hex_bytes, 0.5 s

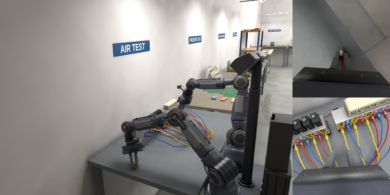R 231 549 1579, -30 91 30, 71 0 70, 33. L -94 731 1152, 14 91 -40, -94 0 -33, 14. Base. Camera 746, -1 27 96, 100 4 0

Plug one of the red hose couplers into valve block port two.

7C57598167F880B7DCB238E57EC67B7C7825866FF0800800800
